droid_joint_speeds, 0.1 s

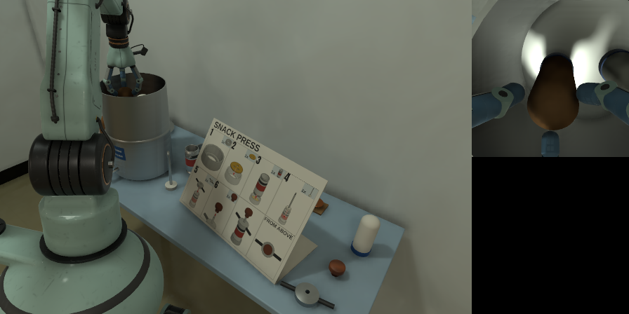R joints -21 20 90 0 58 169, 482 194 293, 4 7 -100, -85 -51 -7, 54, tips 0 -35 146, 30 18 146, -30 17 146. Torso joints 245. Base. Camera -447 -391 727, 81 16 -56, 22 -97 4

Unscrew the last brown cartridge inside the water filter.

[-0.01, 0.02, 0.00, 0.00, -0.02, 0.01, 0.74, 0.000, 0.065, 0.000, -0.050, -0.030, 0.000, 0.054, -0.034, 0.000, 0.000, 0.000, 0.000, 0.00]
